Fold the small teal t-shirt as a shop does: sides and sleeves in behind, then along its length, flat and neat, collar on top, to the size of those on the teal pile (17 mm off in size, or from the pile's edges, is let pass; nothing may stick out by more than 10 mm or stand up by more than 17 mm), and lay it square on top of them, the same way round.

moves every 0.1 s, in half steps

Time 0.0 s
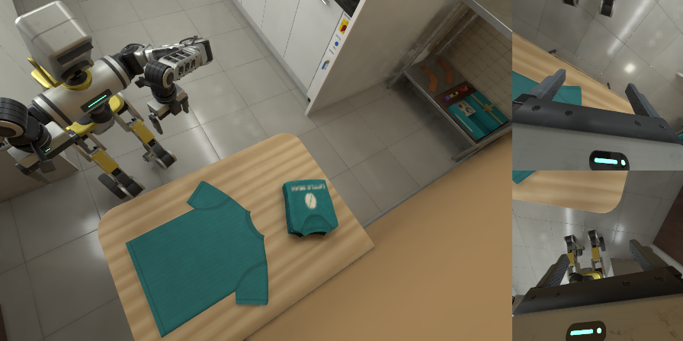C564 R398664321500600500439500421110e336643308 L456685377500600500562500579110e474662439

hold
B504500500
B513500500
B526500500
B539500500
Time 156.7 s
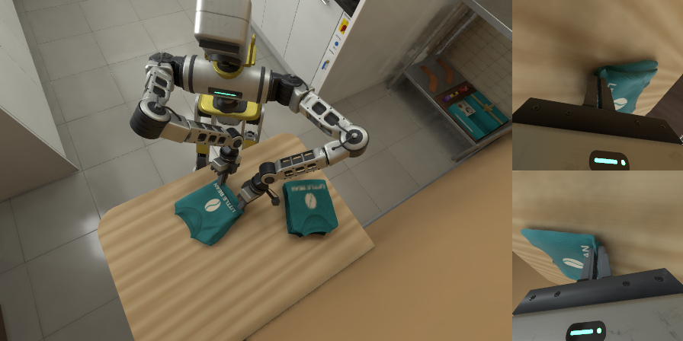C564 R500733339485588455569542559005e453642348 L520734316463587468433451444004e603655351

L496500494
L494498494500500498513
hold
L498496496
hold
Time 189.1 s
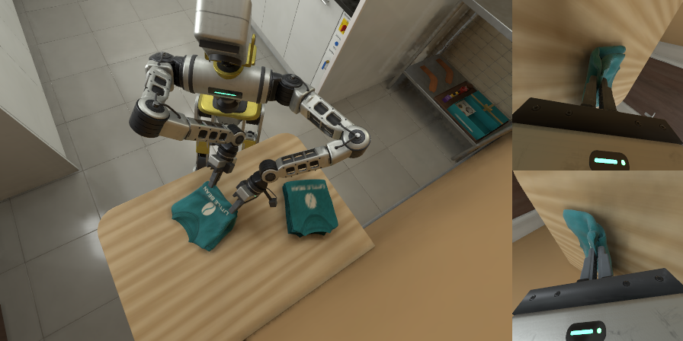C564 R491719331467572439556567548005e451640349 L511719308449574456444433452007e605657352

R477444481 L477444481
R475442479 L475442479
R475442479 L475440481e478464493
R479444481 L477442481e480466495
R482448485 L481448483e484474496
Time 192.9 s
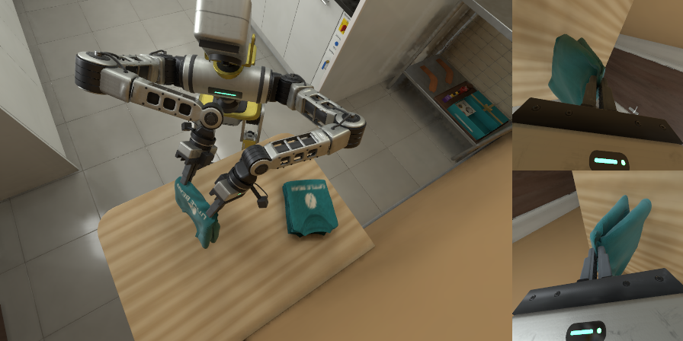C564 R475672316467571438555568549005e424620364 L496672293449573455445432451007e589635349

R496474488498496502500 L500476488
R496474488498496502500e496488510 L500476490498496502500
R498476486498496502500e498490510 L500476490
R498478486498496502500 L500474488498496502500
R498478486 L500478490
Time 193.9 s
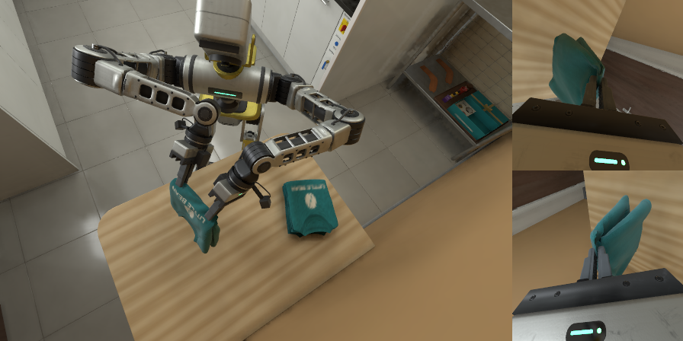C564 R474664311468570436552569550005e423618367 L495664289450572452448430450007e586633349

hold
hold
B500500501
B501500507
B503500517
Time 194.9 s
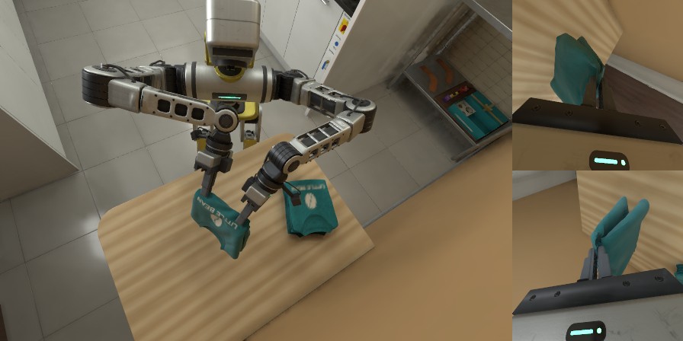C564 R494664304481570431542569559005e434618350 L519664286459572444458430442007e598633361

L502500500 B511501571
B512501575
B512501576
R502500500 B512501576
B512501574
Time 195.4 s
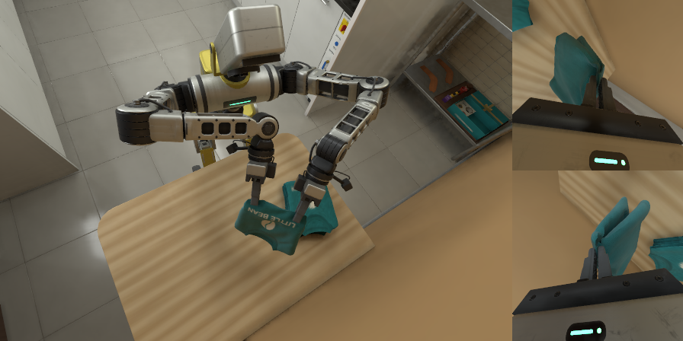C564 R530664300501570429524569568004e459618327 L559664290477572434476430432007e614633384

B511500571
B510500566
B509501558
R498498500 B508501550
B507500541
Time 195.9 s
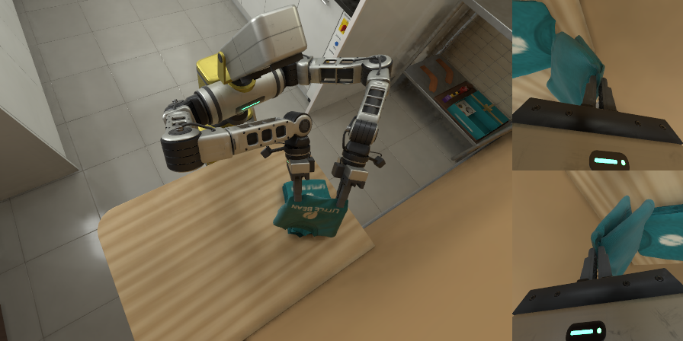C564 R560664305518570431507569572004e484618314 L590664302493572431493430428007e620633406

L498500498 B505500530
B503500518
R498500500 L498500500 B501500507
L498500500
R498500498
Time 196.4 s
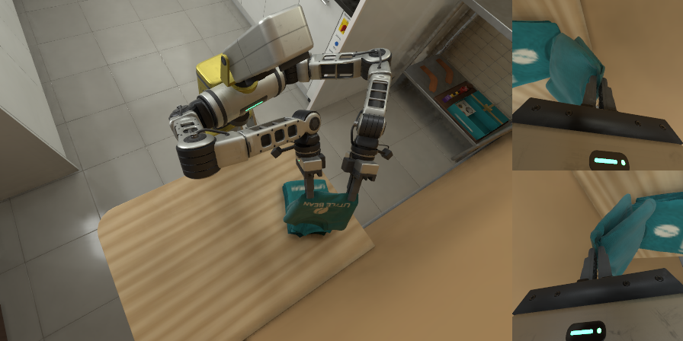C564 R566664307522570432502569572004e490618312 L597664306498572431498430428007e621633412

hold
hold
hold
hold
hold
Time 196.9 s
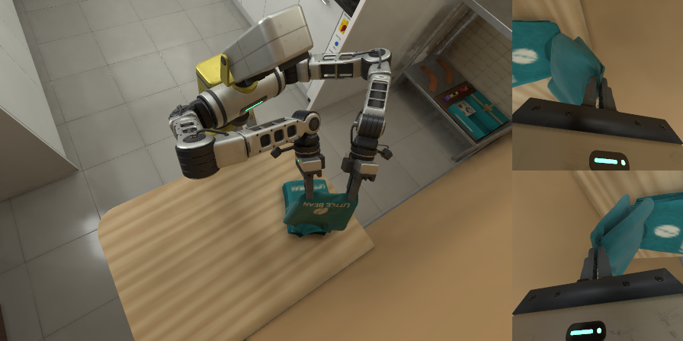C564 R566664307522570432502569572004e490618311 L597664306498572431498430428007e621633412

hold
hold
hold
hold
hold
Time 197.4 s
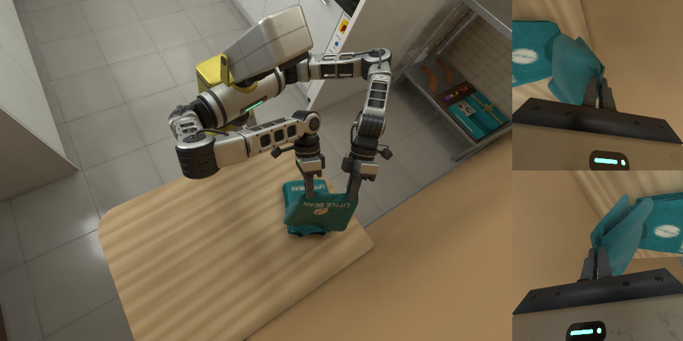C564 R566664307522570432502569572004e490618311 L597664306498572431498430428007e621633412

hold
hold
hold
hold
R509500478500496500500 L509500482500496500500
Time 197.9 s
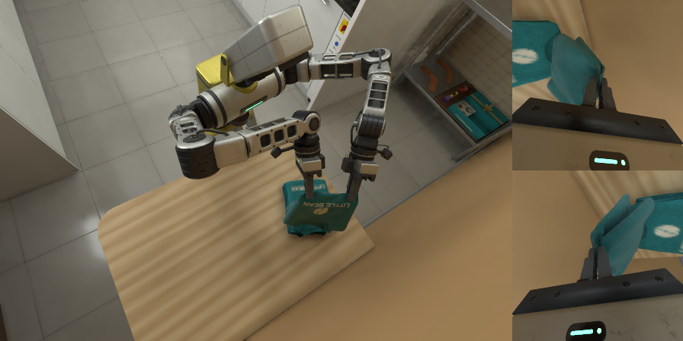C564 R567664306522570432502569572004e490618311 L597664306498572430498430428007e621633412

R519500453498492500500 L519500461500492500500
R520502445498490500500 L521502453500490500500
R521502449498490500500 L521500459498492500500
R521498453498492500500 L519498463498492500500
R519500455500492500500 L519500463498492500500
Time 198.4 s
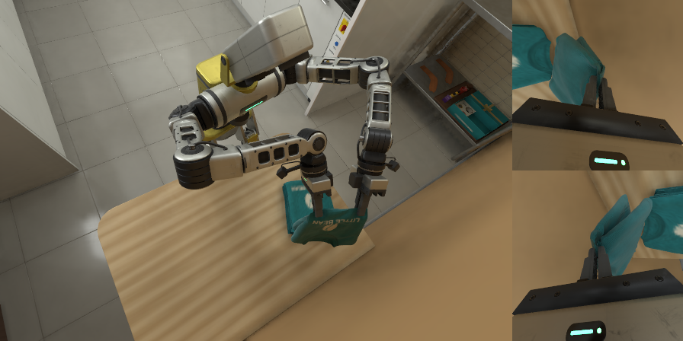C564 R573664292528569433496570571004e489623307 L603664294504571430503430429007e618633403

R517500460500492500500 L517502465498492500500
R517500462498494500500 L515500468498494500500
R515500466498494500500 L515498472500494500500
R513500470500494500500 L513500474500494500500
R511500472500496500500 L511500478498494500500
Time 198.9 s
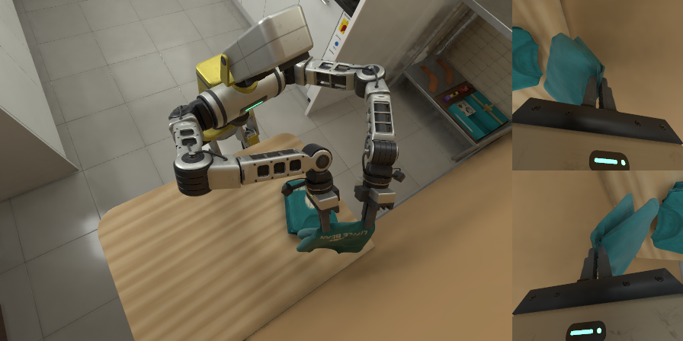C564 R577664282531569435492570571004e488626305 L607664286507571430507430429007e614635395

R511500476498496500500 L509500482
R509500482498496500500 L508500484500496500500
R506498486 L506500486
R504500490500498500500 L504500492
R504502494 L504500496498498500500
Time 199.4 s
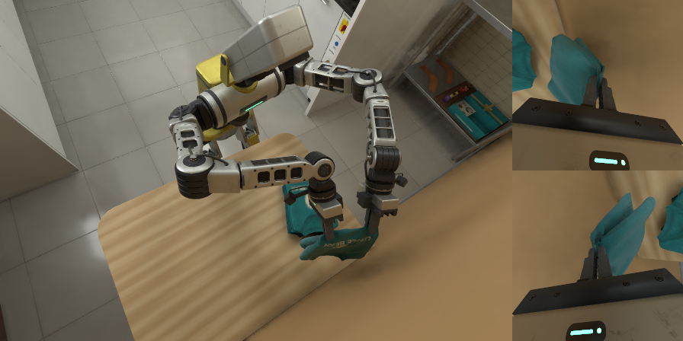C564 R578664278533569435491571570004e489628304 L609664282509571430509430430007e611636392

R502506498 L502504498
R500510500 L500510500
R500518502 L500518500
R500524502 L500526502
R500528502 L500528502
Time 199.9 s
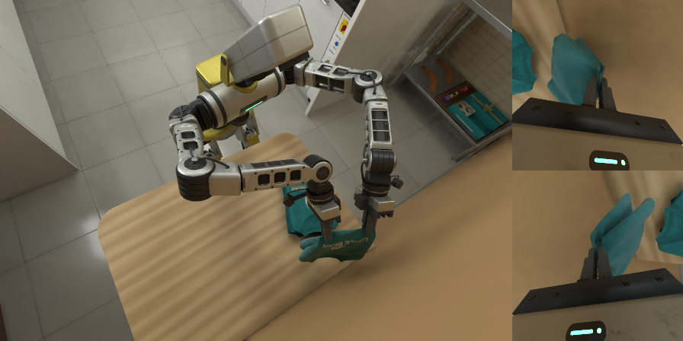C564 R579668278533568435491571570004e489629303 L609669282510571430509429430007e612637392

R498528502e500504498 L500526502
R498526502e500502498 L500526502
R500520506 L500522504
R498516514 L498516512
R497512522 L497510524
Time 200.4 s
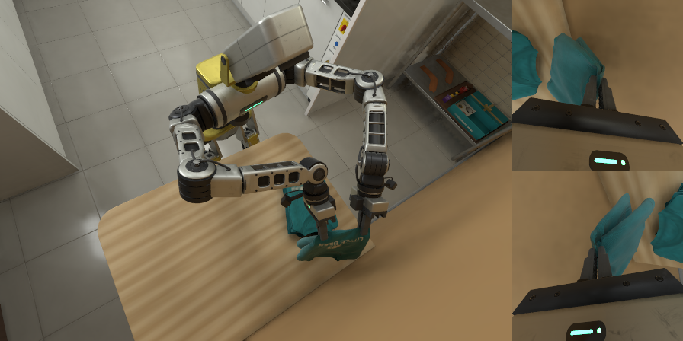C564 R578675280533569435491571570004e489631302 L608675284510571430509429430007e615639393

R495508532 L495506532
R493508538 L493508538
R493508538 L495510536
R495510534 L495510534
R495512532 L495512532e509490528
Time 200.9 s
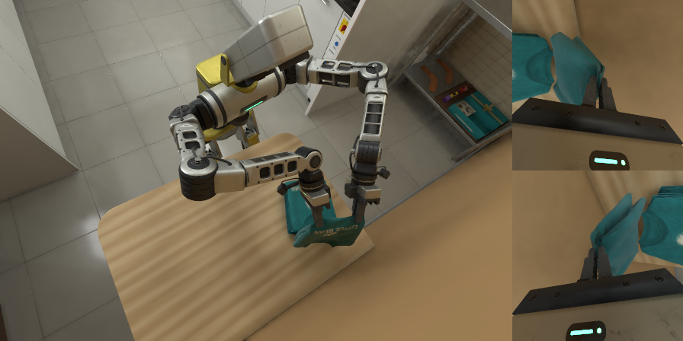C564 R577677289533568435491571570004e490630303 L607677293509570430509429430007e619637402

R495512532 L495512532
R495512534 L495512534
R495514536 L497516536
R495520538 L495520536
R495526540 L493524538
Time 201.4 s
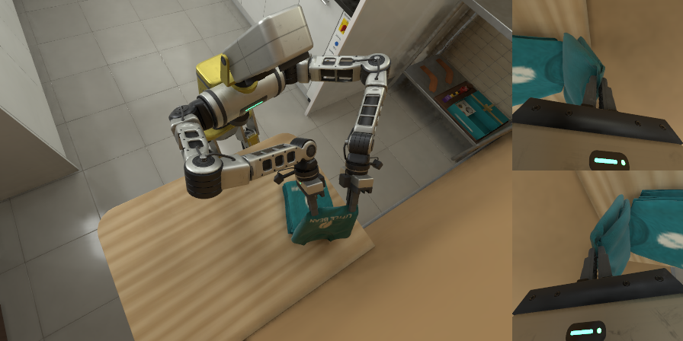C564 R575682300533568435491571570004e493629304 L605682304509570430509429430007e622637410

R493532542e518498507 L493532542
R493538544e522500509 L495538546
R493540544e526504509 L495540546
R493542544 L493542544
R495540544 L493542542
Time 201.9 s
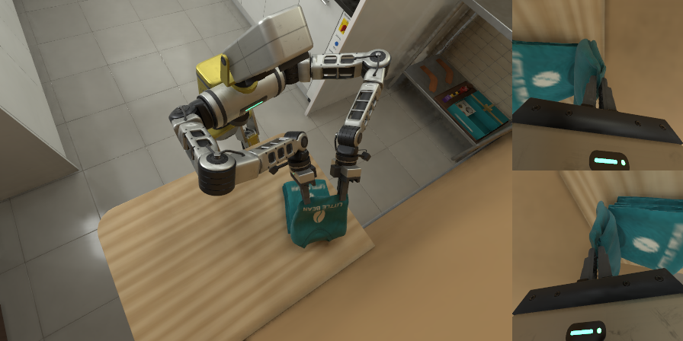C564 R574691311533569435491571570004e500630307 L604691315509570430509429430007e626640419

R495540542 L495540542
R493538540 L495538540
R493536540 L495538538
R495536540 L493536538e509516526
R495536538 L495536538e507514524
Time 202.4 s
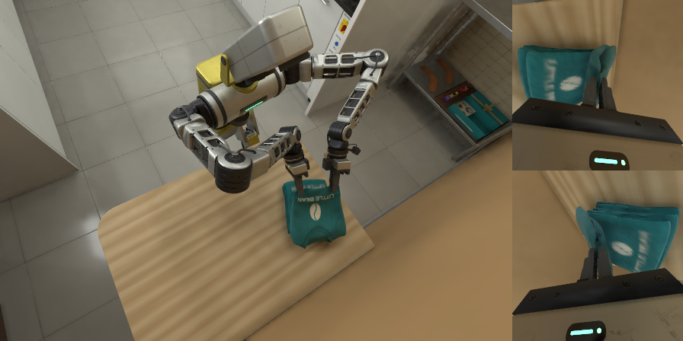C564 R572703323533568435491571570004e510634310 L602703327509570430509429430007e630645427

R495536536 L495536536
R495536534 L495536534e509532524
R495532530 L495532532e509538524
R495528528 L497528528e507532522
R497524526 L497526524e505522520
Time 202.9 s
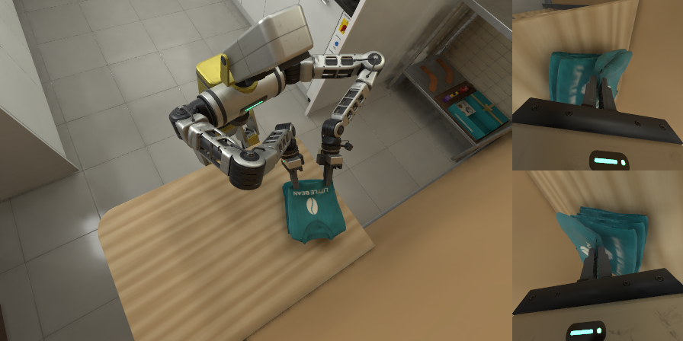C564 R571711331533568435491571570004e518639314 L601711336509570430509429430007e632653434

R497524522 L497524522e505526520
R497522520 L497522522e503530518
R497520520 L499520520e503522518
R497518518 L497518518e500518514
R498516516 L498516516e498516510
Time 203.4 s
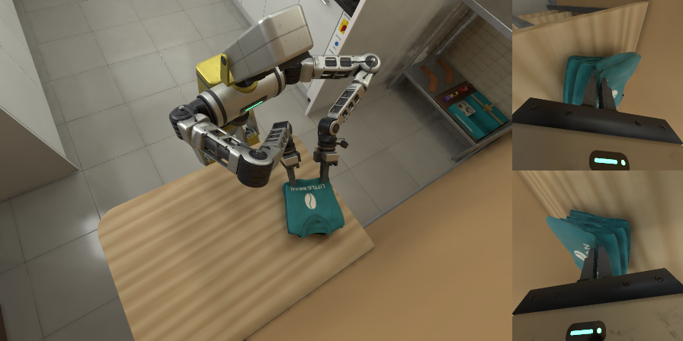C564 R570717337533569435491571570004e524642317 L600717341509570430509429430007e633660439

R498514514 L498516514e498516508
R498512512 L498514512e500516512
R498508508 Le500508506
hold
R500504502
hold
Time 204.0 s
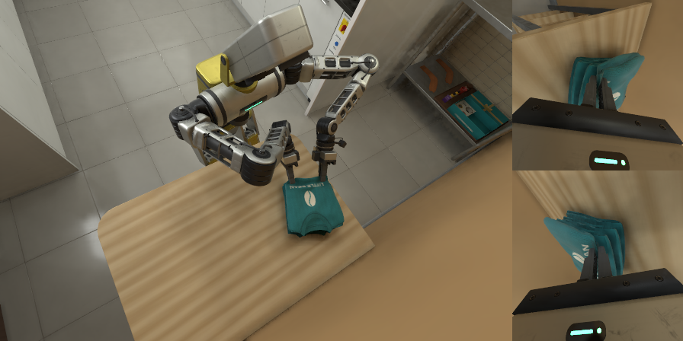C564 R570719339533568434491571569005e526644319 L600719343509570429509429430007e633662441

hold
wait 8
R500498500
R500494496502498500510
R502490494502498500508
R502490494502500500505
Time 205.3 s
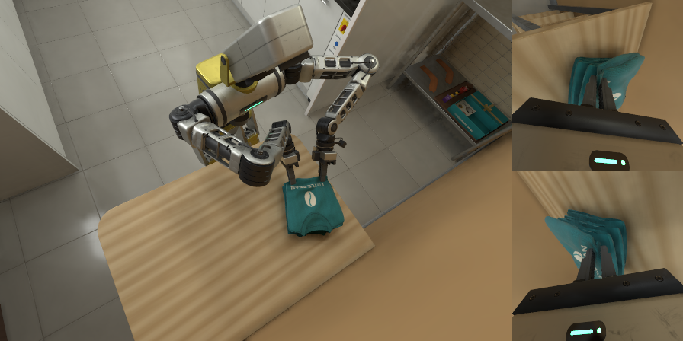C564 R570717339534569435491571570013e525643318 L600719343509570429509429430007e633662441

R502490494
R500492496500500500506
R498496508
R497498522
R495496532 L500502502
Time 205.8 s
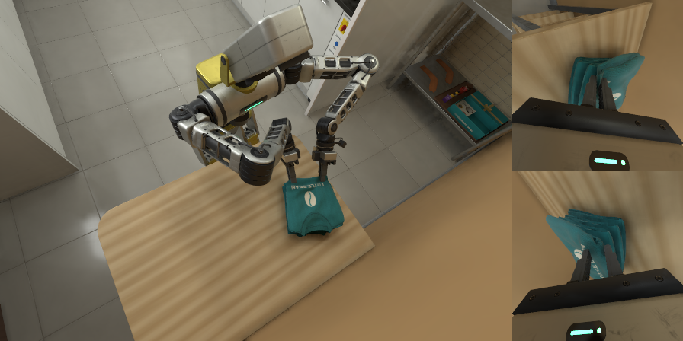C564 R569716340533569435491571570026e525642319 L600719343509570429509429430007e633662441

R493490536
R493482524
R494476510
R494474500498494500500
R494474496498488500500
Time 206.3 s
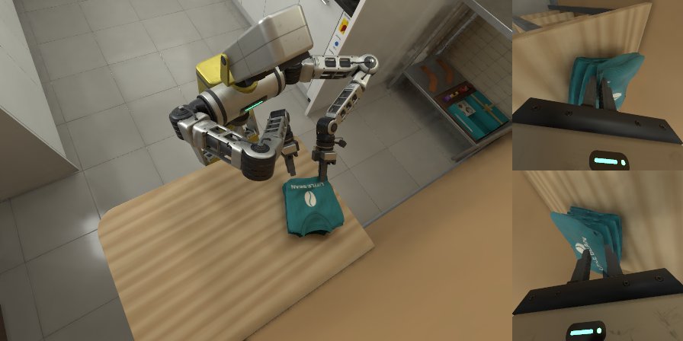C564 R568711345535568436489571570026e526640321 L600719344509570429509429430007e633662441

R496476492496480500500
R498478488496474500500
R497482482496472500500
R495484476494472498503
R495488472494472498500
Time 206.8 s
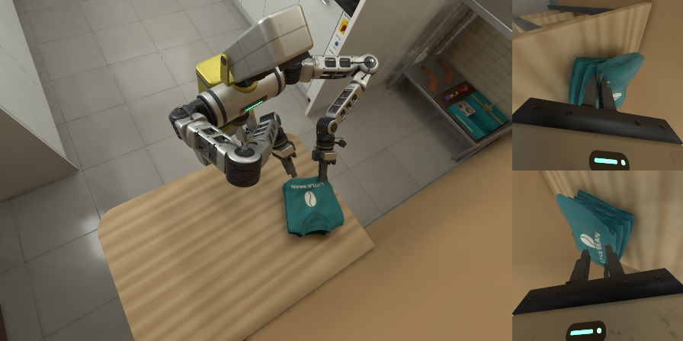C564 R566705341551565444473574561029e516634314 L600719344509570429509429431007e633662441

R495492468496472500503
R495494464496472500500
R495496460496470498504e423492462
R495498458494470498500
R493500456494472500503
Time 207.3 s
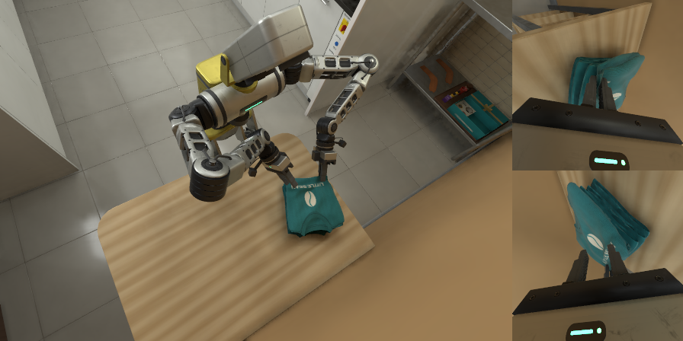C564 R565703330565562457458577547039e496632304 L600719344509570429509429431007e633662441

R493504454496472500500
R493504454496472498504
R493506454496472498500e405528475
R493506456496472500504e405540479
R493508456496472500500e412540487
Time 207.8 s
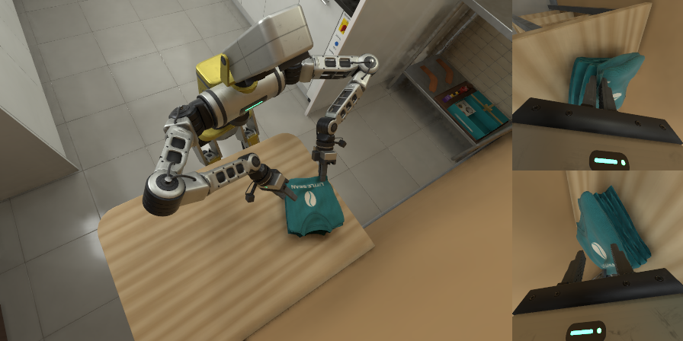C564 R563705318575560474447579531047e470639296 L600719344509570429509429430007e633662441

R493508458494472500504e422538492
R495508462494472498500e434534498
R495512466496472498503e450522503
R495514470496470500500e462512505
R499512472494470500504e478500505
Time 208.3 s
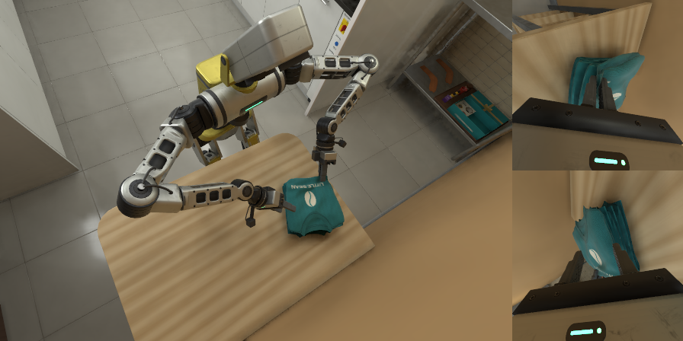C564 R561708308580559493442581512058e454646296 L600719344509570429509429430007e633662441

R501512476494472500500e498484506
R501512482496474498500e508476506
R502506488498484498500e504490502
Re496508498
Re490520496
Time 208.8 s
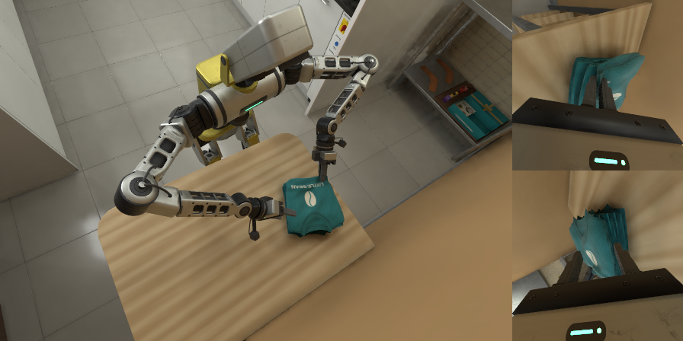C564 R562710304581558503442581501058e453644296 L600719344509570429509429430007e633662441

Re490526496
Re484536494
Re484538494
Re486538496
Re484542496
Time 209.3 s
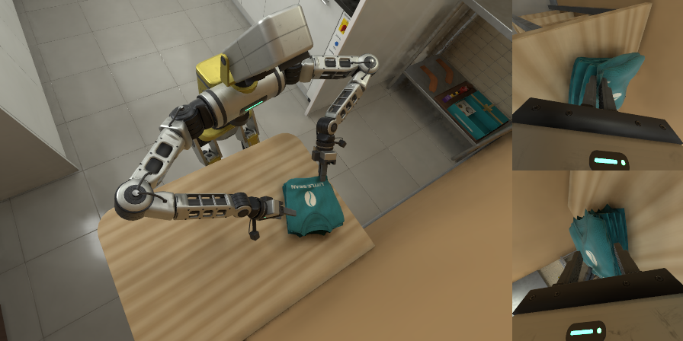C564 R562710304581558503442581501058e449653295 L600719344509570429509429430007e633662441

Re488542498
Re490540500
Re492544500
R500500500500498500503e494538500
R502508496498488500500e500520500
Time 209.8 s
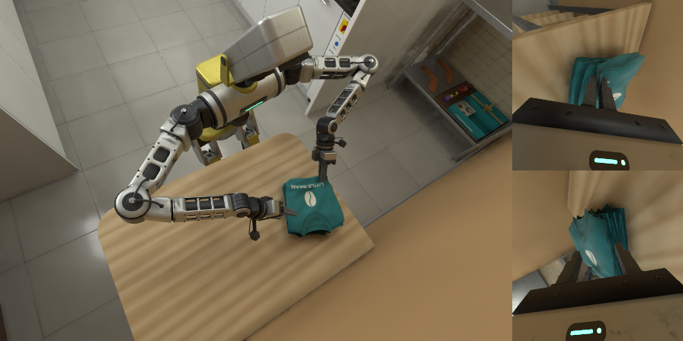C564 R561710304581558505441581500061e446664295 L600719344509570429509429430007e633663441

R504514492496478500500e504504498
R508514490496480498500
R508514492498488498500
R506510496
R502502498
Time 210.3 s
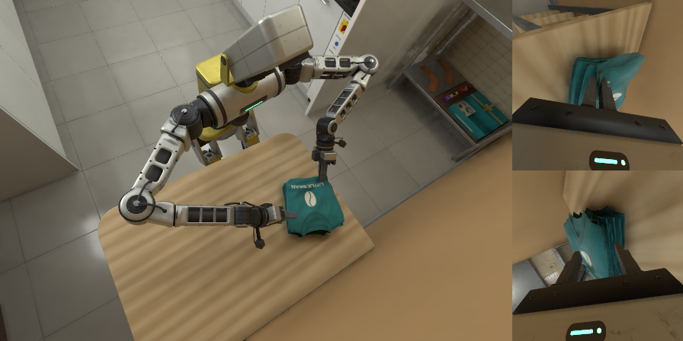C564 R563713302580558513443582491061e448666294 L600719344509570429509429430007e633662441

hold
hold
R508498502
R516494504498500500500
R520492501
R518494501500500498500
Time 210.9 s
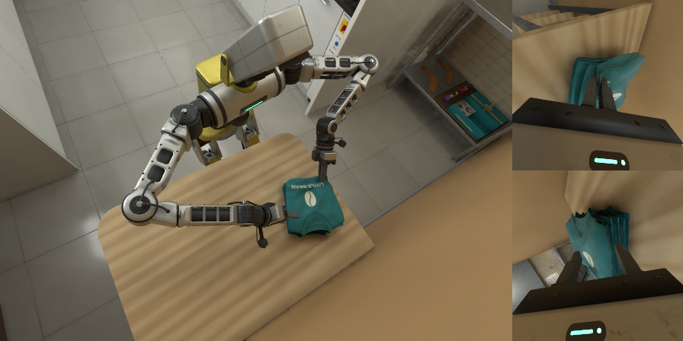C564 R566712302580558513443581490061e451665294 L600719344509570429509429430007e633662441

R516496502
R512500502
R512500502
R512500502
R512500502
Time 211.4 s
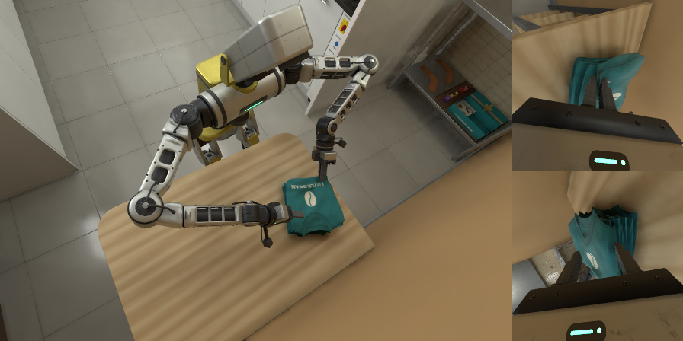C564 R569712303581557513443582491061e454665293 L600719344509570429509429430007e633662441

R512500504
R512500502
R512500502
R512500502
R510500502
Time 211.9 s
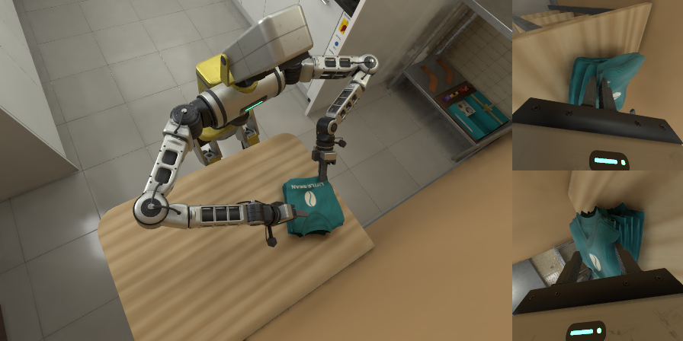C564 R573712304581557513443582491061e458665292 L600719344509570429509429430007e633662441

R506500500
hold
hold
hold
R504502502
R508502502
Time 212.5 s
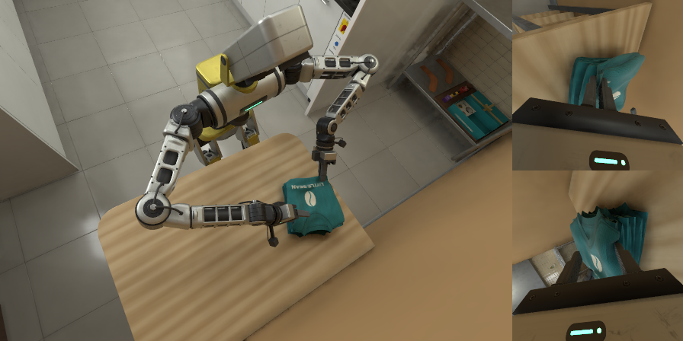C564 R574712304581557513443582491061e459665292 L600719344509570429509429430007e633662441

R510502502
R510502502
R510502502
R510500502e514492500
R510500502
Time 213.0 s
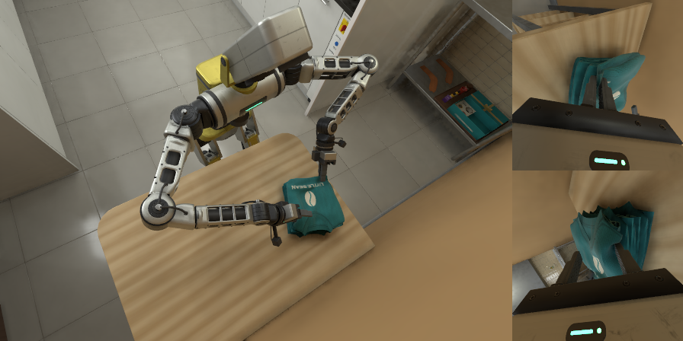C564 R577712304581557513443582491061e462665291 L600719344509570429509429431007e633663441

R508500502500502500500
R506500502
hold
hold
hold
R502500500498498510504e516482500
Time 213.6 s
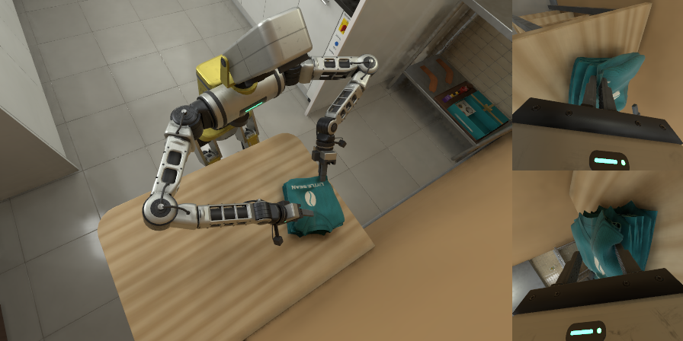C564 R578712305581557512443582491061e463664291 L600719344509570429509429430007e633663441

R506500500499498520507
R508500500497500522500
R506504500497500522500
R506506500497500522500
R506506500497500522496
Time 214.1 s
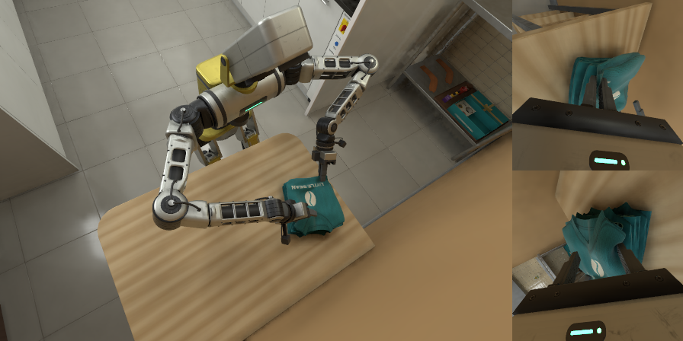C564 R579713305568573511428569489068e472658291 L600719344509570429509429430007e633663441

R502508500497500522500
R500508500497500522492
R500508500497500518500
R498508500496500514493
R494508498498500510500
